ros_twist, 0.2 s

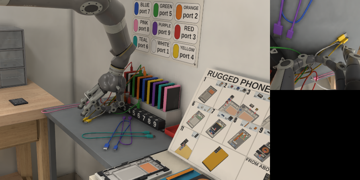R 670 -44 17, -8 26 -96, -82 53 21, 0, tips 0 -11 158, 30 95 176, 0 7 160, -30 95 177. Base. Camera -263 -810 473, 80 53 -29, 56 -83 4

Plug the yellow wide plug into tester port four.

twist: {linear: {x: 0.007, y: 0.060, z: -0.005}, angular: {x: 0.00, y: 0.00, z: 0.23}}
gripper: {position: 0.000}
thumb: {thumb_x: 0.000, thumb_y: 0.000, thumb_z: 0.000}
index: {index_x: 0.000, index_y: 0.000, index_z: 0.000}
middle: {middle_x: 0.000, middle_y: 0.000, middle_z: 0.000}
ring: {ring_x: 0.000, ring_y: 0.000, ring_z: 0.000}
cmd_vel: {linear: {x: 0.000, y: 0.000}, angular: {z: 0.00}}
